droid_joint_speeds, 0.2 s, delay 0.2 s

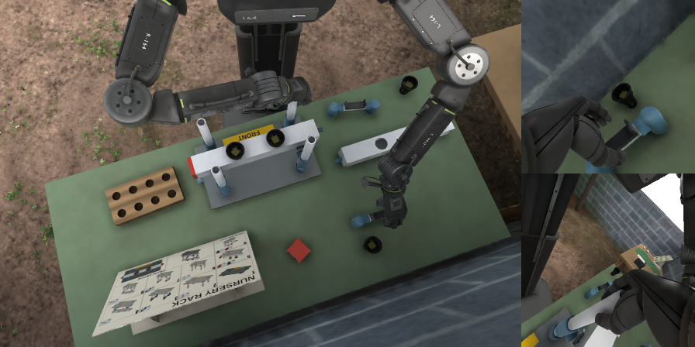R joints 80 26 -104 128 83 -44 -21, 250 47 270, 0 3 -100, -50 87 2, 18, tips 13 24 104, 18 54 105, 3 53 105, -11 49 103, -23 51 92. L joints 59 49 -101 79 25 -39 86, 558 312 82, 0 -1 -100, -97 -24 0, 48, tips 13 -9 105, 17 -69 106, 4 -70 105, -10 -70 102, -23 -71 92. Torso joints 858. Base. Camera 700 -63 1215, -25 1 -97, 5 100 0

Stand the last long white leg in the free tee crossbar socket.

[-0.02, 0.00, -0.01, -0.02, -0.01, 0.01, -0.01, 0.97, 0.000, 0.000, 0.000, 0.000, 0.000, 0.000, 0.000, 0.000, 0.000, 0.000, 0.000, 0.000, 0.000, 0.000, 0.000, 0.00, 0.00, 0.00, 0.00, 0.00, 0.00, 0.00, 0.41, 0.000, 0.000, 0.000, 0.000, 0.000, 0.000, 0.000, 0.000, 0.000, 0.000, 0.000, 0.000, 0.000, 0.000, 0.000, 0.000, 0.000, 0.000, 0.00]
